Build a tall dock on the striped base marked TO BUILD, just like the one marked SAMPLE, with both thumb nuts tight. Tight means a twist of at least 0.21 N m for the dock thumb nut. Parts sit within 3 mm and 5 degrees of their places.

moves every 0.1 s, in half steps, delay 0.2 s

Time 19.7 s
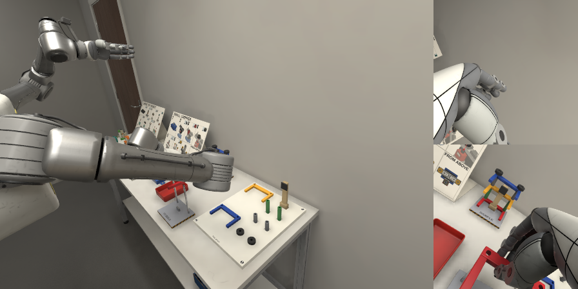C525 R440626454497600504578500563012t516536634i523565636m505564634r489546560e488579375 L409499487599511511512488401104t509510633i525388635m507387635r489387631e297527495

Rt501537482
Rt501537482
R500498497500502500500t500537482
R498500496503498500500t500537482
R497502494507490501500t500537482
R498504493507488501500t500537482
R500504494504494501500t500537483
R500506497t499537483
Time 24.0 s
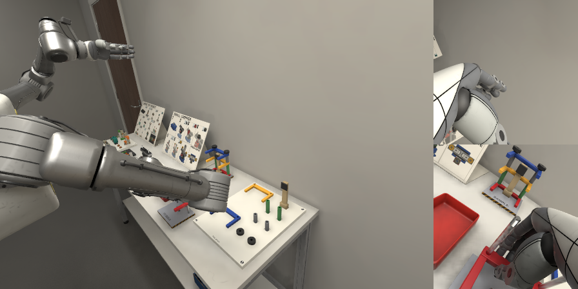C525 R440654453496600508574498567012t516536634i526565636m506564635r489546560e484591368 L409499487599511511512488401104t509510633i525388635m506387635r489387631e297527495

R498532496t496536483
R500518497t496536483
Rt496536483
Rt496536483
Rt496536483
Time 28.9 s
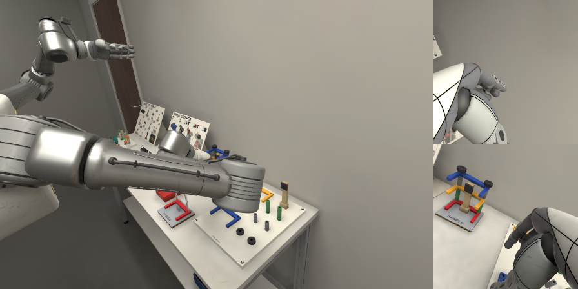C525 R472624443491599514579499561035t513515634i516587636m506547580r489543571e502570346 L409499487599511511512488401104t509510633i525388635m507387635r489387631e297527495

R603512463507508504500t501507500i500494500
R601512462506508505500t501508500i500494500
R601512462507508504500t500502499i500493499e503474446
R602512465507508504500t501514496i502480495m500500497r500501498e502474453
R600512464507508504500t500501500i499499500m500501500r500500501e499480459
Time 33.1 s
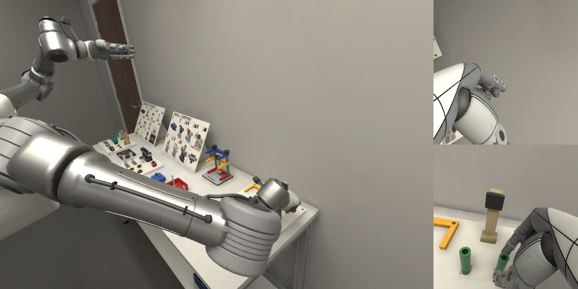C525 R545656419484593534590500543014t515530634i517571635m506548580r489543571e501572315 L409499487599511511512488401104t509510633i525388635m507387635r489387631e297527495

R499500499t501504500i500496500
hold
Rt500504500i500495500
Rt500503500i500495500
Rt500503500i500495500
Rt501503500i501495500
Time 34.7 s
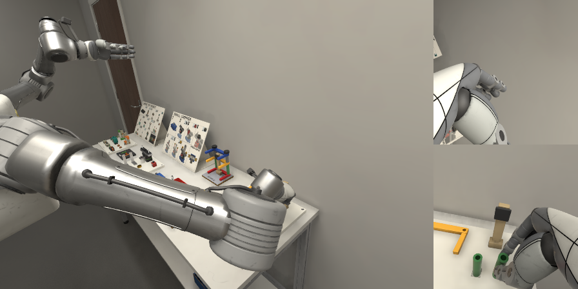C525 R539646421483593533589500545002t516537634i519562635m507548574r489544565e502567313 L409499486599511511512488401104t509510633i525388635m507387635r489387631e297527495

R400466536500488500500t502517494m500500497r500501497
R400466536499488501500t502517494m500500497r500501498
R401466535500488503500
R401466535500488503500t502517494m500501498r500502499e504502528
R401466535500488500500e505504537
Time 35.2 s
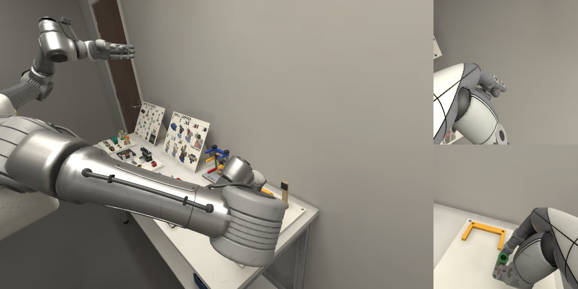C525 R513638431480593531584500554002t516537634i519562635m507548569r489545561e503566314 L409499487599511511512488401104t509510633i525388635m507387635r489387631e297527495

R398466535500488500500e504508541
R401466535500488500500e502512545
R401468535499488501500e500514551
R401466535499488501500e499516555
R401466535500488503500e496516561
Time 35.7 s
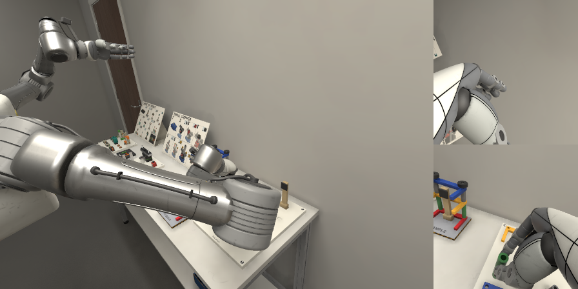C525 R487629440477593529578500562002t516537634i519562635m507549568r489547560e503568323 L409499487599511511512488401104t509510633i525388635m506387635r489387631e297527495

R400466534500488500500e495516565
R400466534500488500500e491516573
R401466535500488500500e488516576
R401466535499488501500e484514580
R401466535499488501500e482514580
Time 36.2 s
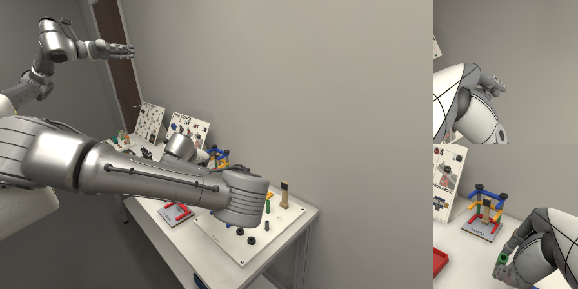C525 R461621449474593527571500570002t516537634i519562635m507549568r489547560e502572338 L409499487599511511512488401104t509510633i525388635m507387635r489387631e297527495

R408470533500490500500e479510580
R418476528500490500500e477508573
R444498517e480514546
R469520507501496501500e485518519
R489520501501498501500e492514503
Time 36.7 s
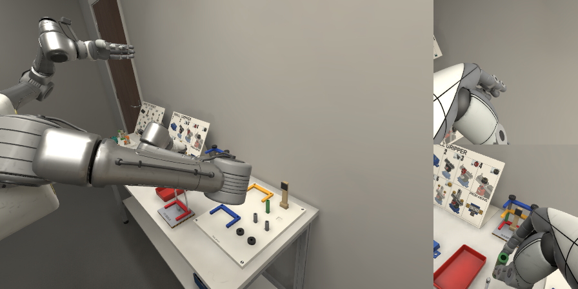C525 R438614458471593523564501577002t516537634i519562635m507549568r489547560e497576359 L409499487599511511512488401104t509510633i525388635m507387635r489387631e297527495

hold
R501502496
Rt504517494
hold
hold
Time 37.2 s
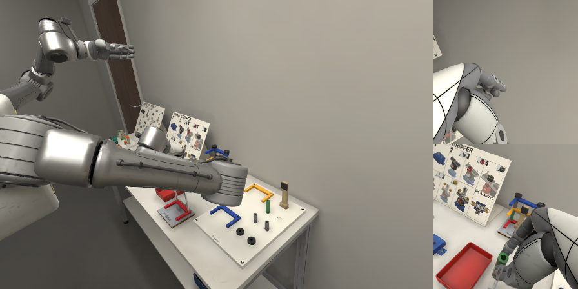C525 R436617458471593524564501577002t516537634i519562635m507549568r489547560e494579361 L409499487599511511512488401104t509510633i525388635m507387635r489387631e297527495

Rt505517494
Rt505517494
R501498496t505517494
Rt505517494
Rt505517494
Rt505517494
Rt505517494
Rt505517494
R501502499500500497500t505517494
R503506497497500494500t506517494
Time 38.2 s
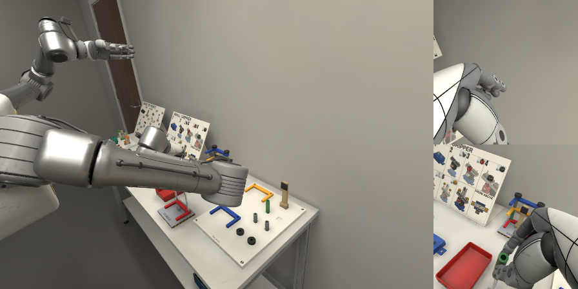C525 R436617458471593524564501577002t516537633i519562635m507549568r489547560e495579361 L409499487599511511512488401104t509510633i525388635m507387635r489387631e297527495

R501508499t506517494
R500508497t506517494
R500508497t506517494
R500508497t506517494
R500508497t506517494
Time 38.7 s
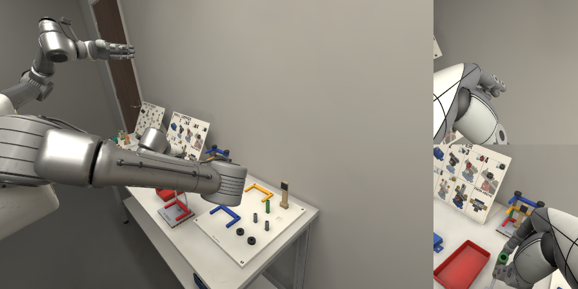C525 R436620458473594522564500577002t516537633i519562635m507549568r489547560e494579361 L409499487599511511512488401104t509510633i525388635m506387635r489387631e297527495

R500508497t506517494
R499508499t506517494
R499506499t506517494
R500506497t506517494
R501506496t507517494
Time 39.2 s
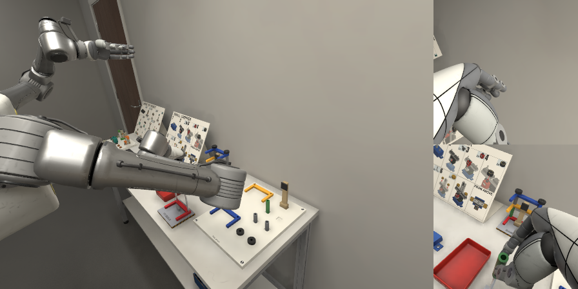C525 R436622458473594522564500577002t516537633i519562635m507549568r489547560e493581361 L409499487599511511512488401104t509510633i525388635m507387635r489387631e297527495

Rt507517494
R500500497t507517494
Rt507517494
Rt507517494
R499500499t507517494
R500510497t507517494
R500524497t507517494
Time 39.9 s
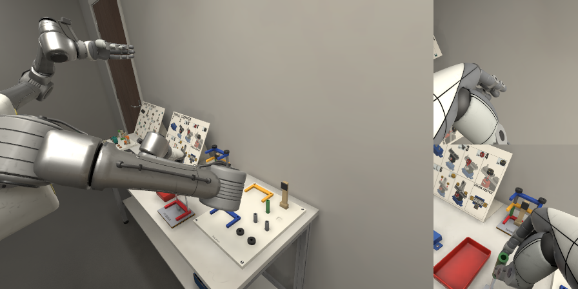C525 R436623458473594522564500577002t516537633i519563635m507549568r489547560e493581360 L409499487599511511512488401104t509510633i525388635m506387635r489387631e297527495

R500542497t507517494e491520492
R500554497t507517494e488524492
R500560497t508517494e485528489
R498562496t508517494e482532490
R500562497t508517494e482532490
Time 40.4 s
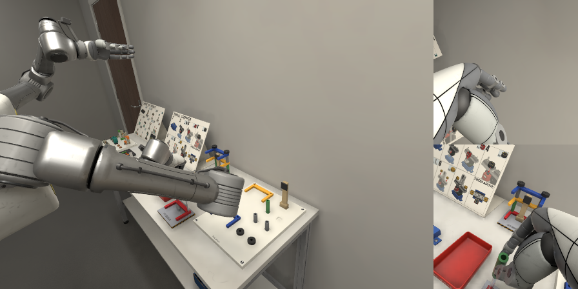C525 R436632458473594522564500577002t516537633i519563635m507549568r489547560e491585359 L409499487599511511512488401104t509510633i525388635m507387635r489387631e297527495

R500562497t508517494e482530490
R500556497t508517494e483526492
R500548497t508517494
R500534497t508517494
R500522497t508517494
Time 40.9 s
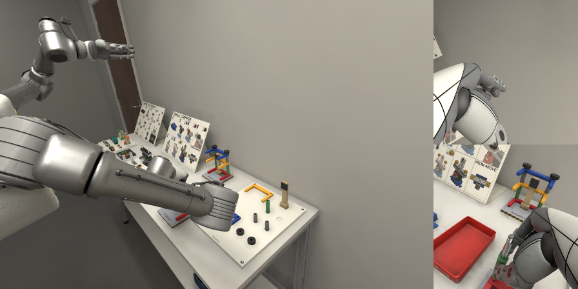C525 R436648458473594522563500577002t516538633i519563635m507549568r489547560e487593356 L409499487599511511512488401104t509510633i525388635m507387635r489387631e297527495

R500510497t508517494
Rt508517494
Rt509517494
Rt509517494
Rt507513496i501487495
